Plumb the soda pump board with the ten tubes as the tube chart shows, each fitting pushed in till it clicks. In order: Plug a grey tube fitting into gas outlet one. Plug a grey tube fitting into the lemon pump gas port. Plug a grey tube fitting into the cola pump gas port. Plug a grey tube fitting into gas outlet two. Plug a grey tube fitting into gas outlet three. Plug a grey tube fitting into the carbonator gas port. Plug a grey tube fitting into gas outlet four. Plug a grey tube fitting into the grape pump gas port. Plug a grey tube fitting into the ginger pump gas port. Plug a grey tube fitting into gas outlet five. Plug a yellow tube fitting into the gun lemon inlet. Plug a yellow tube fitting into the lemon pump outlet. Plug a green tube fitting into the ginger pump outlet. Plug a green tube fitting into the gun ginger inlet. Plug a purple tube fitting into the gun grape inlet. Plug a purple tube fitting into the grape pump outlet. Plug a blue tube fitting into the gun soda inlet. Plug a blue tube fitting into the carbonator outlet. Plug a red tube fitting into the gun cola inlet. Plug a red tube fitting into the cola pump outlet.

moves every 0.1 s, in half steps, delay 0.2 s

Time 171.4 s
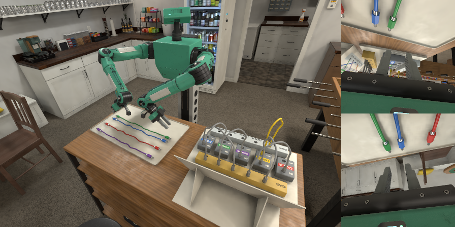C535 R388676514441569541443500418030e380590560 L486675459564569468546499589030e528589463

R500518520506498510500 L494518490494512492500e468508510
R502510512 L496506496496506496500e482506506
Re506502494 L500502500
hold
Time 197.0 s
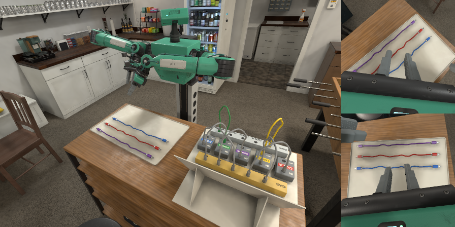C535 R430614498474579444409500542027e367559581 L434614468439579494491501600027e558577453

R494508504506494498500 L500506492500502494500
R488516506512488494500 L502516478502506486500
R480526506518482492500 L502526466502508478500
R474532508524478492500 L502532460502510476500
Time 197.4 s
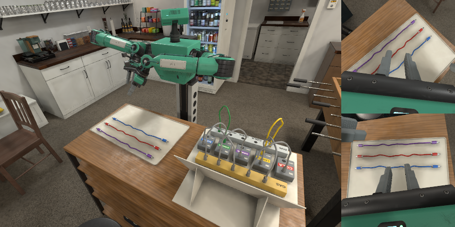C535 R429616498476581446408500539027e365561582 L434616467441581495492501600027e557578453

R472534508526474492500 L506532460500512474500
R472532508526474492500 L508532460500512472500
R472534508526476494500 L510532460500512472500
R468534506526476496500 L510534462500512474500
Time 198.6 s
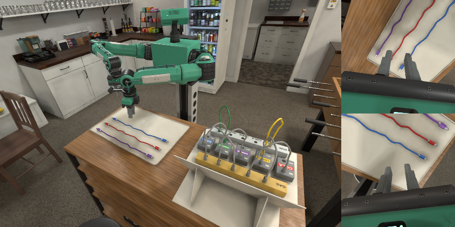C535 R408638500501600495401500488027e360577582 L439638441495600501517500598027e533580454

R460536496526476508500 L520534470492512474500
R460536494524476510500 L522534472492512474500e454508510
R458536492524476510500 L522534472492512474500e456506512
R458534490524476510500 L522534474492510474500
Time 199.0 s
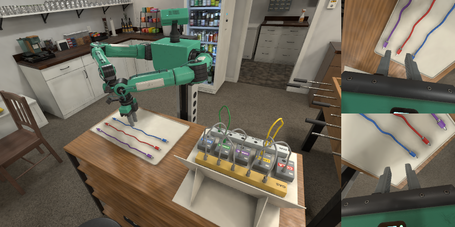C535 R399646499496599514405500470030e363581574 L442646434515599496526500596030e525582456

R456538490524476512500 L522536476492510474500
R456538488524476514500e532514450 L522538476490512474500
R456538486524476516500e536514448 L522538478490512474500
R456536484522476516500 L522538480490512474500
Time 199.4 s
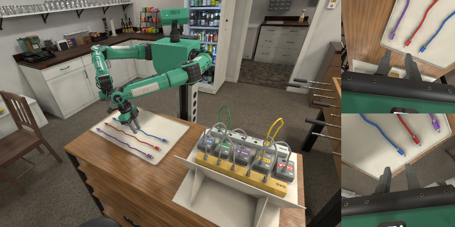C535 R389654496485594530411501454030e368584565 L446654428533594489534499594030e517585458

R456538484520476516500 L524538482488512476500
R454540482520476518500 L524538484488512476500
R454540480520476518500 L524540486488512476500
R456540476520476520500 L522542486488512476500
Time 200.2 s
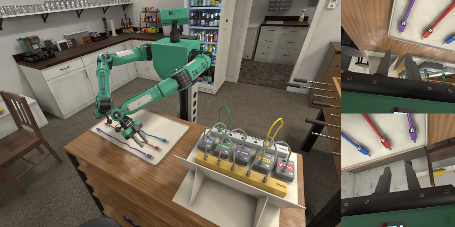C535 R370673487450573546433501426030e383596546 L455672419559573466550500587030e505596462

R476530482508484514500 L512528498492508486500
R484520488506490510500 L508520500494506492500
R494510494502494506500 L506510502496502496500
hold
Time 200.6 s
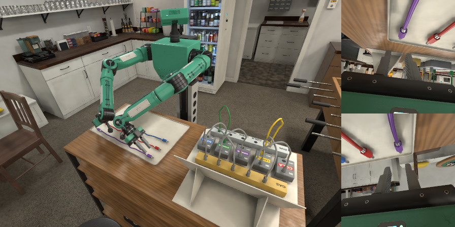C535 R363680482436563545443501418030e389603541 L458680418565563457555499583030e502600464

hold
hold
R502508502498500500497 L502508502
R502518502 L502518502500500500497
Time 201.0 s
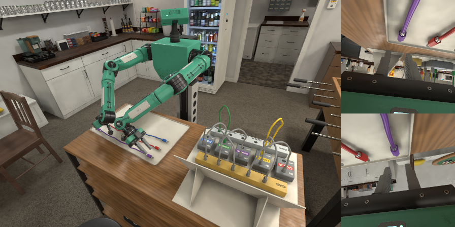C535 R362681482435562544444500417030e390603540 L458681418566561456556500583030e501601464

R504528502e516526490 L502530504
R504532500500498500500e520526488 L502534504
R504532502 L502530502
R502524502 L502524502
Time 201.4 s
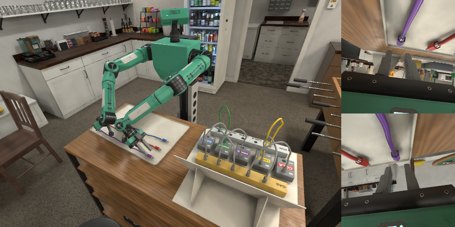C535 R363686482435562544444500417027e392607539 L458686418566562456555500583027e500605465

R500514502 L500514502
R502508502 L500508502
hold
hold
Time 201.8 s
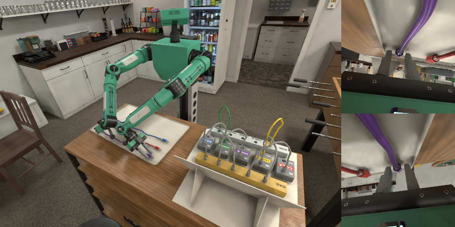C535 R363691481434562543445500416027e393610539 L458691418566561456555500583027e499608466

R500500504500500500473 L502498502500500500473
hold
hold
hold
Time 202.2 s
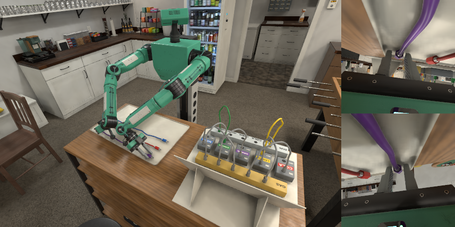C535 R363691481434562543445500416014e393610539 L458691418566561456556500583014e499609466

hold
hold
R508478508496506494500 L496476502502496506500
R516454514492512490500 L492452500506490512500
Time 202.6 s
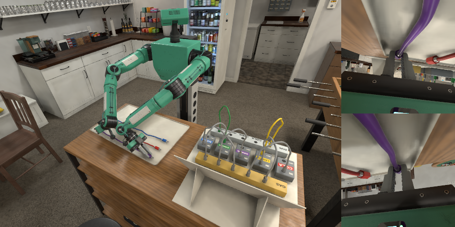C535 R363691481434562543445500416014e393610539 L458691418566562456556500583014e499609466

R524432522486518484500 L488432500510484518500e512462492
R534428528484522480500e458444532 L486428502512482522500e512460492
R536430530482526478500e458448536 L486428502512480524500e516462490
R538436530482526478500e458456540 L488434504512478526500
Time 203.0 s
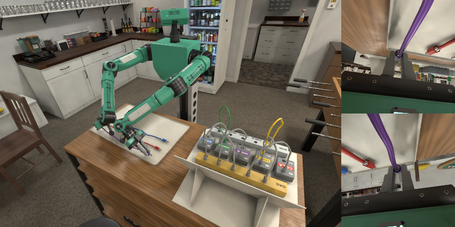C535 R367682484444570544438499422014e384599545 L456681418563570465549500587014e503600463

R538440530482526480500 L488442506510478526500
R538442530480526482500 L486444506508480526500
R538446530480526482500 L488446508508480526500
R538448528478524482500 L488446508508480526500
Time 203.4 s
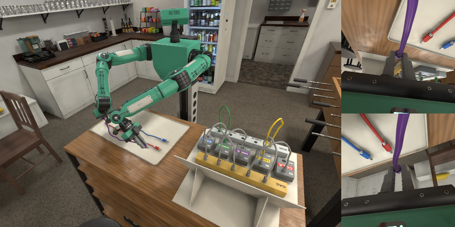C535 R375668490463583542424499435014e374590555 L453668418553583480534500594014e509593460

R540448526478524482500 L488450510506478526500
R542450522478526484500e470478548 L484452514506478528500
R544452518476526486500e476478540 L482452518504480528500
R546454516476524488500 L482454520504480528500
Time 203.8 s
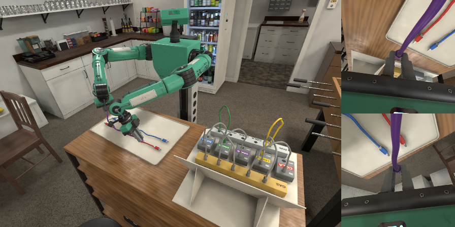C535 R382657496480592533414499449014e367584567 L450657420538592492519501598014e516588458

R546456514476524488500 L480454524502480528500e530478494
R546456510474524488500 L480456526502480528500
R546456506474524490500 L478456528500480528500
R546456502474524492500 L478458530500478528500
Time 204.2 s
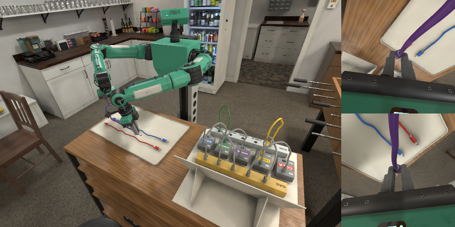C535 R392648498493598518406499466014e362580577 L445647424519598498505501600014e524583455

R546458500474524494500 L478458532498478528500
R546460498474524494500 L480458534498480528500
R546458496474524494500 L480458536496480526500
R544458494472524496500e498480516 L480460538496480526500
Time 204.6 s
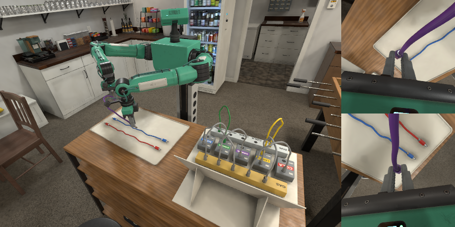C535 R401639498500600499401499483014e359578583 L440639430499600499489501599014e533580454

R542460492472524498500 L480460542494480528500
R542460490472524500500 L482458544494480528500
R542460488472524500500 L484460544492480526500e528480502
R538460486472524502500 L484462546492480526500
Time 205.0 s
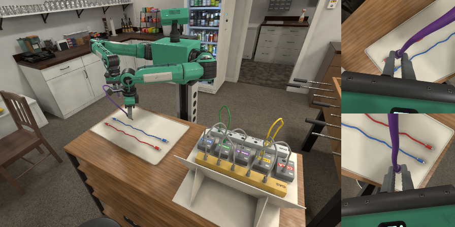C535 R410631497500598479400500501014e359573586 L436630439480598494474501596014e541577453

R536460484472524504500 L484460548490480526500
R536460482474524504500 L488460550488480524500
R534460480474524506500 L490460550488480524500
R532462480474524508500e524466476 L490462552488480524500
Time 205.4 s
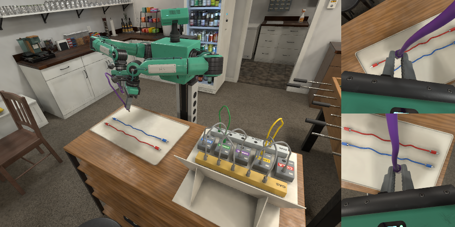C535 R418623493492592460402500519014e362568585 L433622448464592483459500591014e547572454

R526464482476522508500e528466474 L492466548488482522500
R522470486480518508500 L496470544490484518500
R516476488484514506500 L498476534492488514500
R510482492488510504500 L498484524494492508500
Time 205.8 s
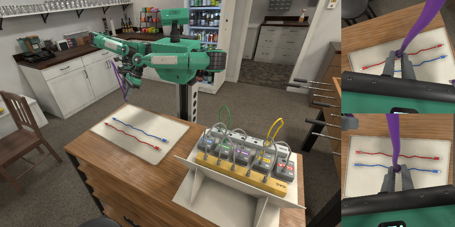C535 R424615489480583447407500536014e367561579 L431615458452583470447500585014e549568455

R506490496 L498490512496496504500
hold
hold
hold
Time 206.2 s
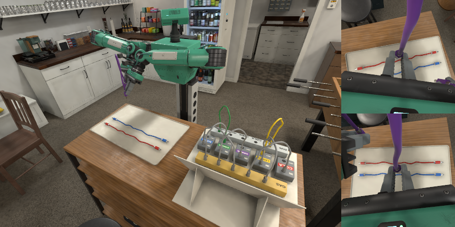C535 R426612487475578443409500541014e369559577 L431612462450579464442500582014e548566456

hold
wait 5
B499503500
B497508501
B495515501
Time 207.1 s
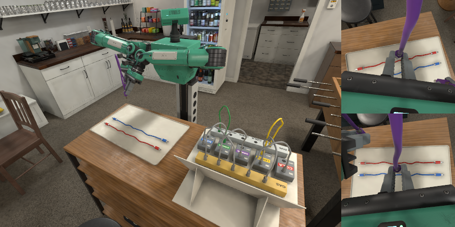C535 R426613487475579443409501541014e369559577 L431612462450579464442500582014e549566456

L508498502 B493523502
B490530502
B487536503
B485543503
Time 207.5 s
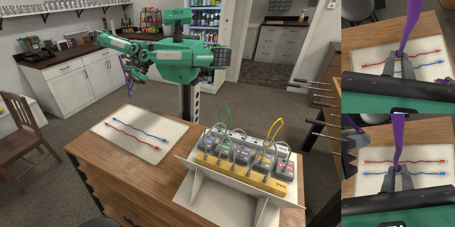C535 R436613484476579443409501540014e378559574 L441612459450579464442500581014e559566453

B484548504
B482553504
B481557505
B479562505
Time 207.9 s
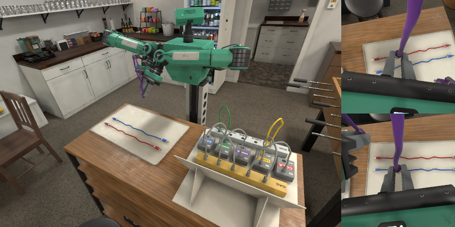C535 R457612478476579443408501539014e399559567 L463612453450579463441500581014e580566448

B478565505
B477567505
B477569506
B476570506
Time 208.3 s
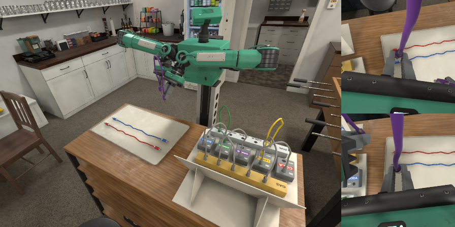C535 R487613469477579443408500538014e427559558 L493612444451579463440500580014e610566442

B476569505
B476569505
B477568506
B478566506
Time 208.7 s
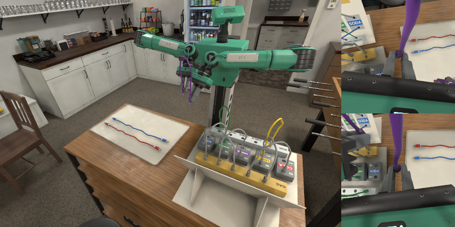C535 R519613460478579442407500537014e458559548 L525612436451579462439500579014e643566435

B479562505
B480559504
B481554504
B483549504
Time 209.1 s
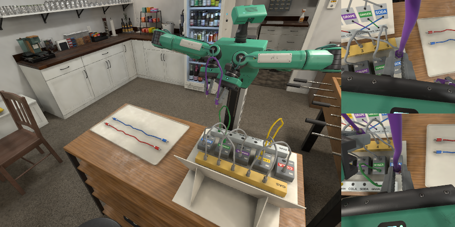C535 R549613453478579442406500535014e486559539 L555612428452579461437500578014e672566429

B485544504
B487538503
B489532503
B492525502
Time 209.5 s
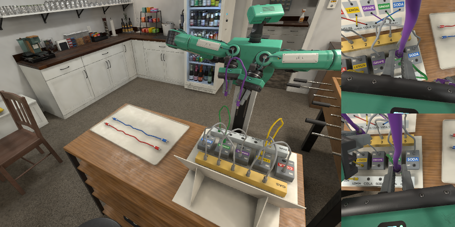C535 R570612448479579442406500534014e506559534 L577612423452579461436500577014e694566426

B494518501
B497511501
hold
hold
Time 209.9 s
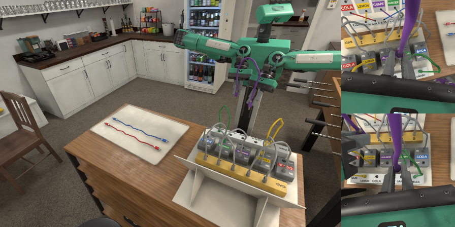C535 R579613445479579442406500534014e514559531 L586612421452579461436500577014e703566424

hold
hold
hold
hold
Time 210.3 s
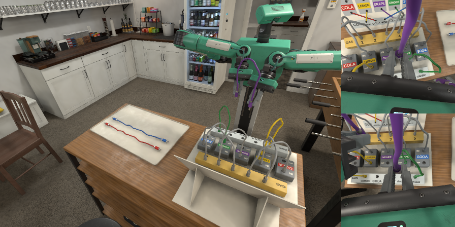C535 R579613445480579442406501534014e515559531 L585613421453579461436500577014e703566424

hold
hold
hold
hold
hold
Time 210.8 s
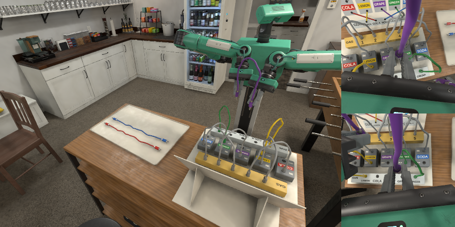C535 R579613445479579442406500534014e515559531 L586612421453579461436500577014e703566424

hold
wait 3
R502522502 L502522502
R504548500 L504548500
R506572498 L506572498
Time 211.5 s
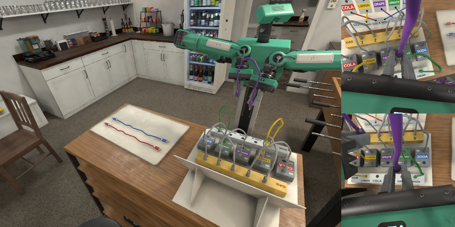C535 R579614446479579442406500534014e515560531 L586614421453579461436500577014e703567424

R508586498e502540472 L506586496e496540488
R508592500e502544470 L506594498500498500500e494540490
R506592502e504550470 L506592500
R504594502e502556472 L506592502
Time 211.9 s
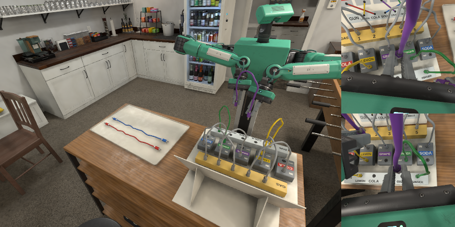C535 R580632444479579442406500534014e515568525 L587632420453579460436500576014e703575421

R502594502e500556476 L504594502
R502594502 L502594502
R502590502500500502500 L502592500
R502582502e504554480 L502584502
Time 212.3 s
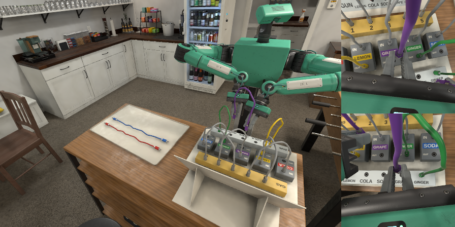C535 R581652444480579442406501534014e515580520 L587652420453579460435500576014e701586419

R502570502e508544482 L502572502
R500552502 L502552502
R500536504 L502536504
R500520504 L502518504
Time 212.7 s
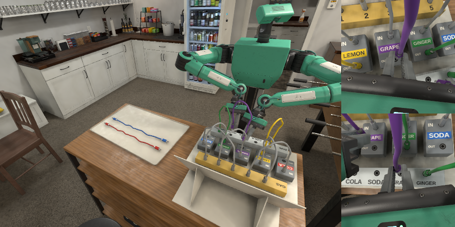C535 R581667444479579442406500534014e516590516 L587667419453579460435499576014e699596418

hold
hold
hold
L500498502
hold
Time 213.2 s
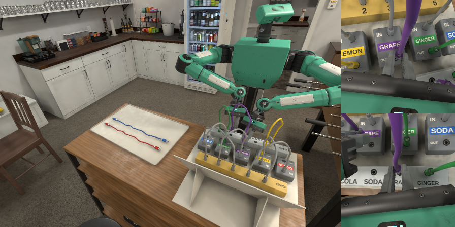C535 R581670444479579442406500534014e516592516 L588670420453579460435499576014e699597418

hold
L500498502
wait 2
R502506502 L502506500
R502512502 L502514500
R502516502 L502518500
R500516502 L502518502e492506500
R500518502 L502518502500500498500
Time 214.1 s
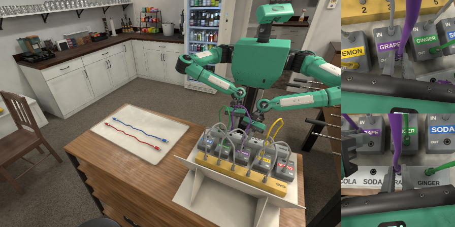C535 R581672444479579442406500534014e516594515 L588672419453579460435499576014e699599418

R500520502502500500500 L500518502
R502522502e504510494 L500522502500500498500
R502526502502500498500e506514494 L502526502
R502530502504500498500 L502530500502500496500
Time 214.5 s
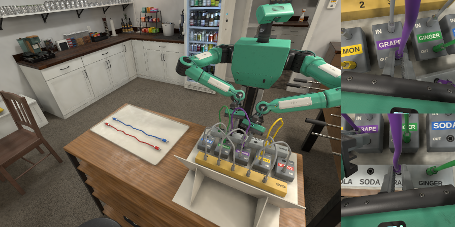C535 R581676444479579442406500534014e516596515 L588676419453579460435500576014e698600418

R500528502 L500528500504500496500
R500528502506498498500 L500528500
hold
hold
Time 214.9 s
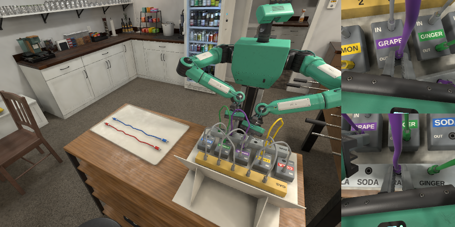C535 R581678444478578442406500534014e517598514 L588678419453579460435500576014e697603418

R500506502504500498500 L500506500502500498500
R500496500500500498500 L500496500500500500500
R500494500 L500494500
R502494500500500500500
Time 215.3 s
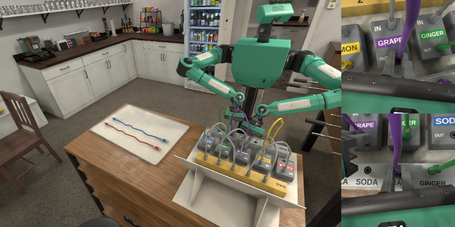C535 R581679444479579442406500534014e516598515 L588679419453579461435500576014e698603418

hold
hold
R502498502 L502498502500500500500
hold
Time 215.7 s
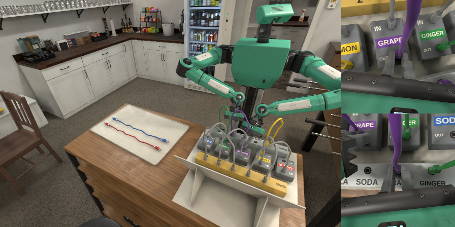C535 R581679444479579442406500534014e517598515 L588679419453579461435500576014e698602418

hold
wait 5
R502498502500500500513 L502498502500500500513
hold
hold
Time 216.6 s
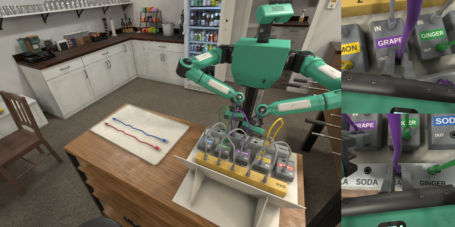C535 R581679444479579442406500534022e517598515 L588679419453579461436499576017e698603418

L500498502
R500496506 L502496504
R504486516 L510484512498500500500
R510470528 L520470520
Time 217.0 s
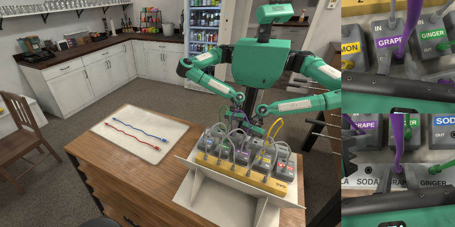C535 R581678445479579442406500534027e517598515 L588679419453579461436499576027e698602418

R514450536 L528452526
R514434536e496458510 L528436528e524464500
R510422526e494446514 L520420520e522452500
R504412514e494442518 L510410512e516446502
